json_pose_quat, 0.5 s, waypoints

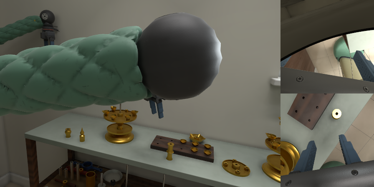R 743 -315 218, 26 -7 -96, -25 -97 0, 46. L 562 521 431, 0 0 -100, 0 -100 0, 110. Base. Camera 150 -852 500, 65 72 -24, 75 -66 6
{"right": {"position": [0.743, -0.315, 0.218], "rotation": [0.017, 0.983, -0.122, 0.135], "gripper": 0.046}, "left": {"position": [0.562, 0.521, 0.431], "rotation": [0.000, -1.000, 0.000, 0.001], "gripper": 0.110}, "base": [0.000, 0.000, 0.000]}

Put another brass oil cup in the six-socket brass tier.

{"right": {"position": [0.864, -0.342, 0.157], "rotation": [0.000, 0.990, -0.001, 0.142]}, "left": {"rotation": [0.001, -1.000, 0.000, 0.001]}}
